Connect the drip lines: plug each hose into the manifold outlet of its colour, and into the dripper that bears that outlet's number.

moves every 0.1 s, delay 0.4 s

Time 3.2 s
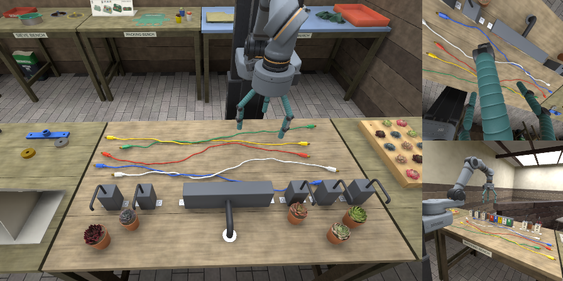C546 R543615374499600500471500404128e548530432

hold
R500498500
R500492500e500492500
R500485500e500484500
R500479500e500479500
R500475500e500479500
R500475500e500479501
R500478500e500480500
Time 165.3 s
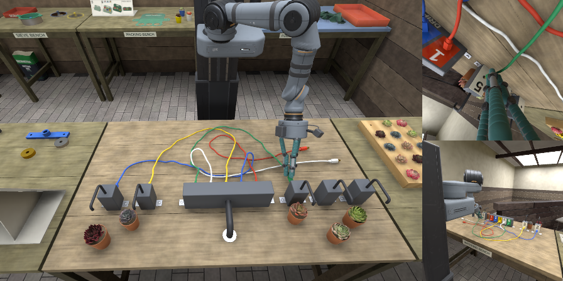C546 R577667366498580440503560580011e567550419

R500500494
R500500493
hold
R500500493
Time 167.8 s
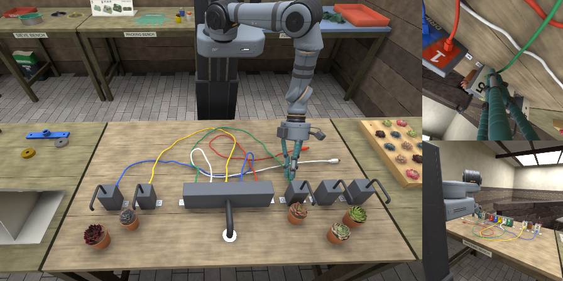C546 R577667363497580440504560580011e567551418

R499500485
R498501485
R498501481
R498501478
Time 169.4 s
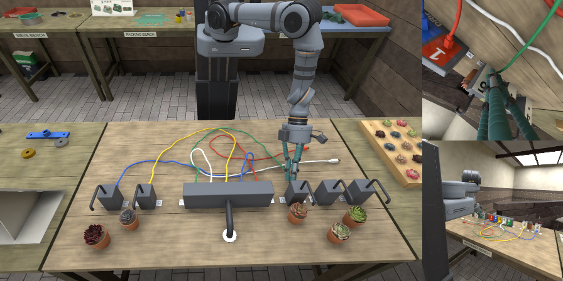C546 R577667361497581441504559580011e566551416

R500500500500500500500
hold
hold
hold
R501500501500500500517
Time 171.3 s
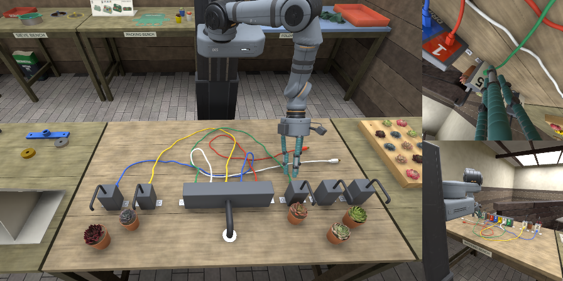C546 R578662367504580440494560580028e564546420

R505496513501482500500
R505497513501481500500
R505497513500481500500
R504498513500482500500
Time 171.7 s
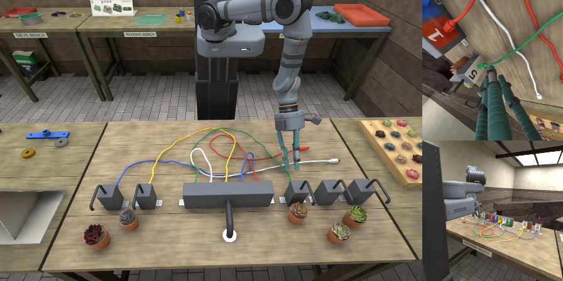C546 R580660372519580443473560575028e557542421

R505498513501482500500
R505498513501482500500
R505499513501482500500
R505500513501481500500
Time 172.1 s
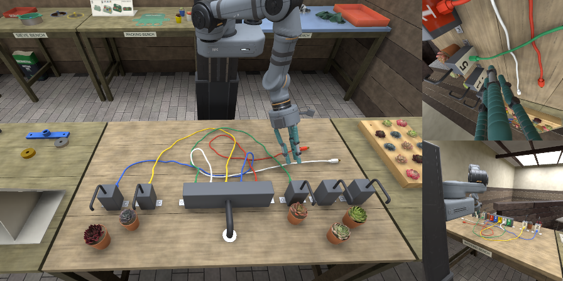C546 R582658378533580451453559565028e550541421

R504500513501481500500
R504499513501482500500
R505500513501482500500
R505500513501481500500
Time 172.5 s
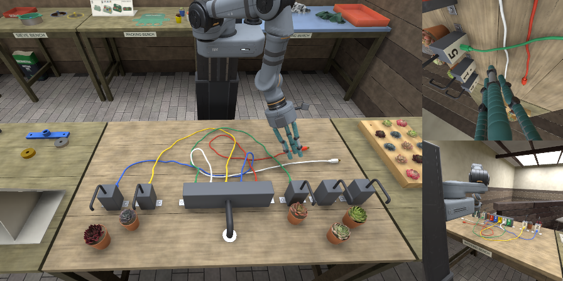C546 R584658384545581462436559550028e544539418

R506501514501481500500
R506501514501482500500
R506502514500482500500
R506503513500481500500
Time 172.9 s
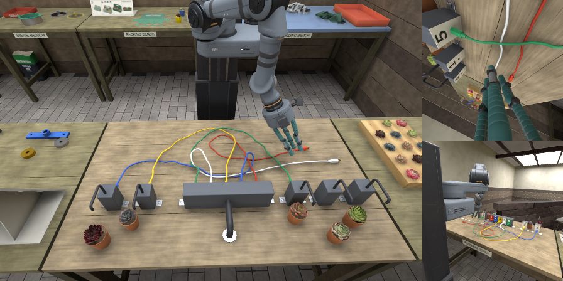C546 R585658390553582477425558531028e539539415

R506504513501481500500
R506505513501482500500
R507505512501482500500
R508507511500483500500
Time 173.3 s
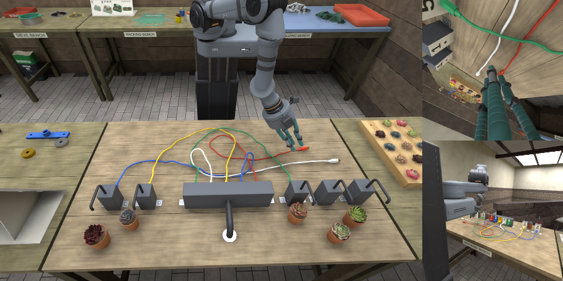C546 R588658396557582492419558509028e538540411

R510512509500487500500
R511514508500492500500
R509512504500496500500
R506507501
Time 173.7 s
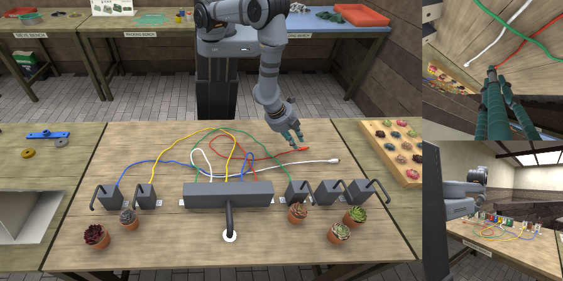C546 R590661401557582508419557488028e540543407

R502503500
hold
hold
hold
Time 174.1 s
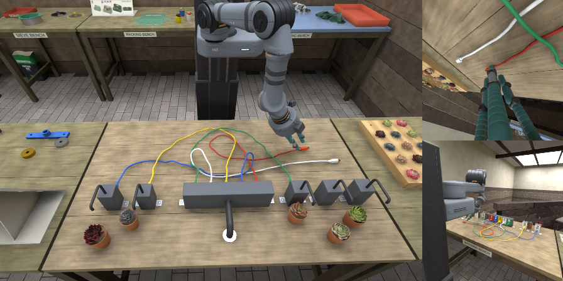C546 R594666403556582513420558482028e544548406

hold
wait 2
R499500500
hold
hold
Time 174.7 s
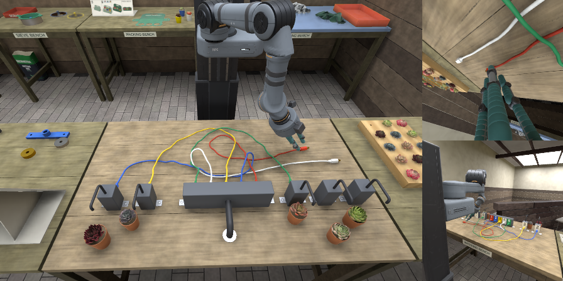C546 R594666404556582513420558482028e544548407

hold
R504506501
R508513502500499500500
R510517503500498500500
R510517502
R509513502500499500500
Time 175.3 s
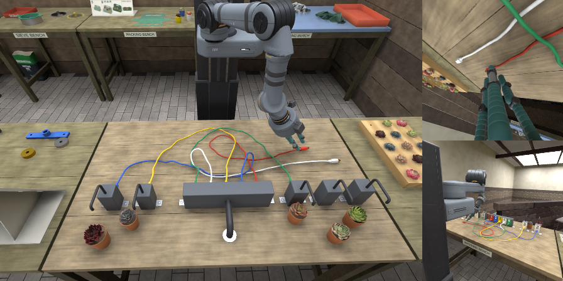C546 R594666404556582512420558482028e544549407

R506509502
hold
R501501500
hold
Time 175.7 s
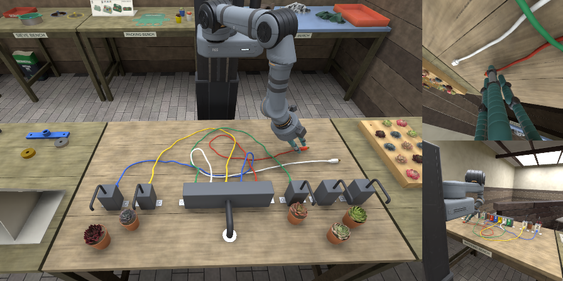C546 R598673405556582514421558480028e548556406

hold
R501501500500500500472
R501502500
hold
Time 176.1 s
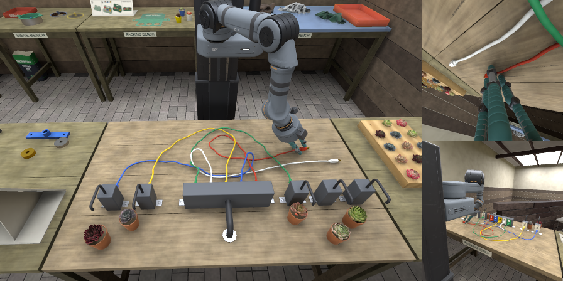C546 R599675405556582514421558480028e549557407

R501502500
hold
hold
R498495499
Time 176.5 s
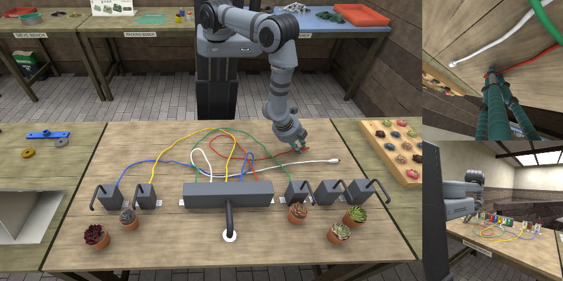C546 R600675405556582514421558480015e549557407

R498487499500502501500
R499481498500507500500
R499479498500513500500
R499480497500517500500e497480516
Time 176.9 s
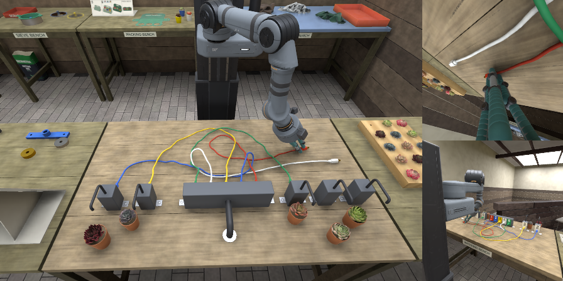C546 R599674405556582514421558480013e549557407

R499483497500519500500
R499485495500519499500
R500485493500519499500
R502485491500519500500
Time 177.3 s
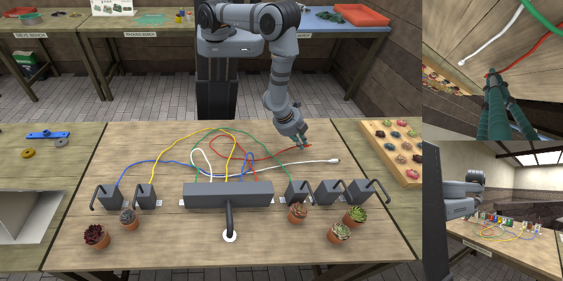C546 R599666404557582504418557494013e548548411

R502486490499519500500
R503489488499519500500
R503491486500519500500
R504494484500519500500
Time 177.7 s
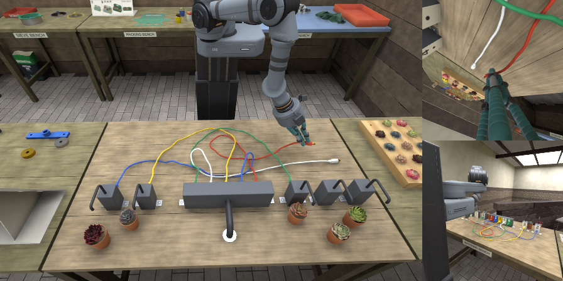C546 R599659401557581488420558517013e549541418

R504497483499519500500
R504499483499519500500
R504501483499520500500
R504503483499520500500
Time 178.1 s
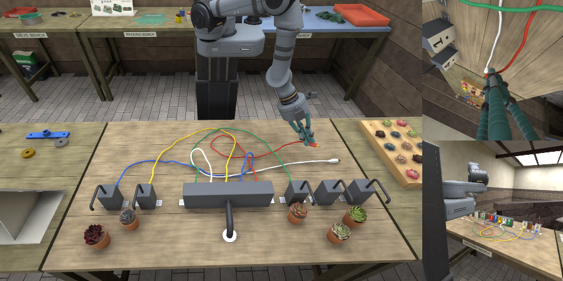C546 R601655396551581472429558539013e552537424

R504504483499519500500
R504504483499519500500
R503505484499519500500
R502506484499519500500
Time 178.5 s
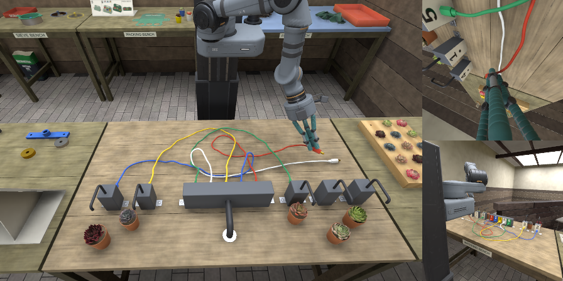C546 R603655388541581458443559557013e559538428

R502507484499520500500
R501509485499520500500
R501510486499519500500
R500511487499519500500
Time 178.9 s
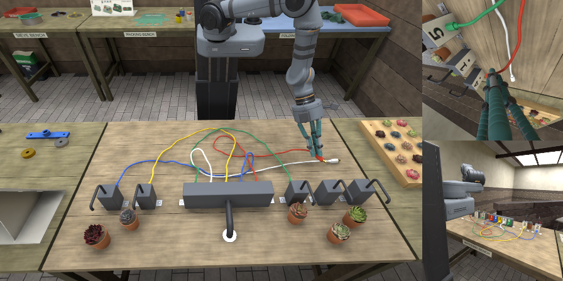C546 R604657382528581448461559571013e568541429

R499512487499519500500
R499513485499515500500
R499513483499510500500
R498508485500505500500
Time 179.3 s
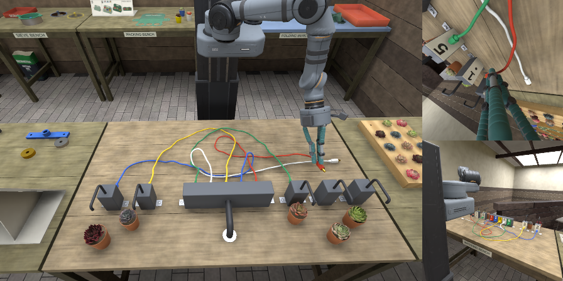C546 R605661376512580442484559579013e578546429

R499503489500502500500
R500500494
R501500498
R501500499
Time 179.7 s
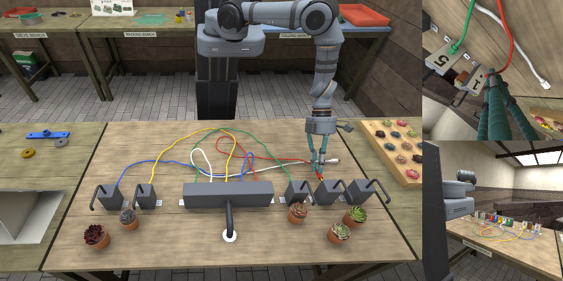C546 R605667369502580440497560580013e583553426

hold
hold
hold
R500500497500501500500
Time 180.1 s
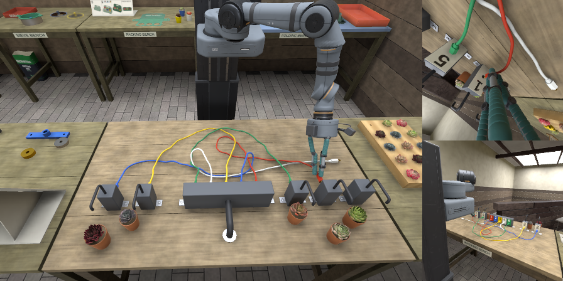C546 R605667367502580440497560580013e583554425

R500500494501502500500
R499500493
R500500494
R500499494
R499499494
R499499495499500500500
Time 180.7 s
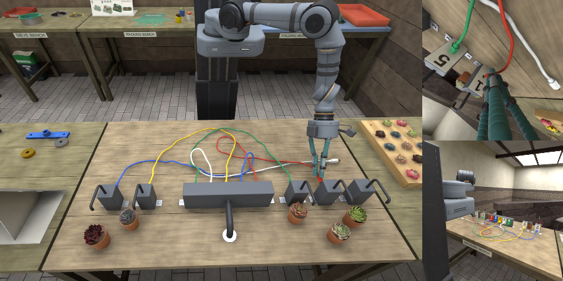C546 R605667366501581441499559581012e583554424

hold
hold
R499499492
R498500488
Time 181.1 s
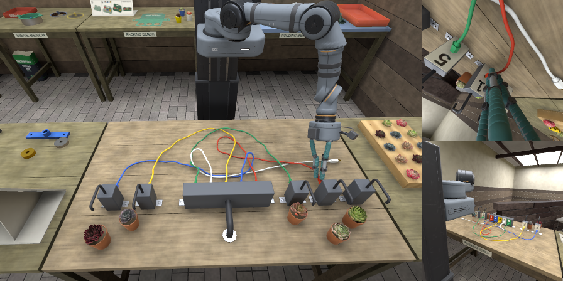C546 R605667364501581442499559581012e583554423

R497500485
R497500484
R496501481
R496501478
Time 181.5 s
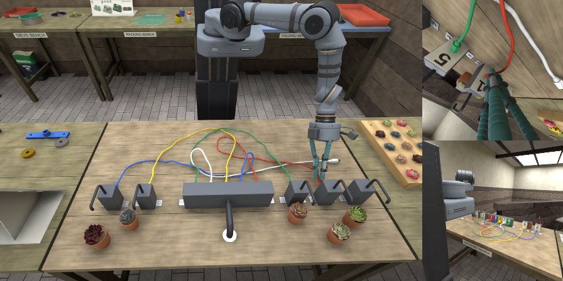C546 R605667363501581441498559581012e582555423

R495501475
R495500474
hold
R495500474
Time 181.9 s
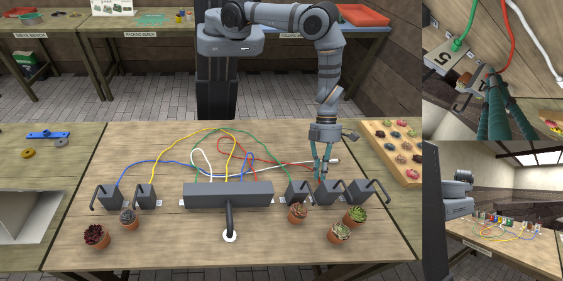C546 R605667361502582442498558582012e582555421

hold
hold
R496501482
R498501490
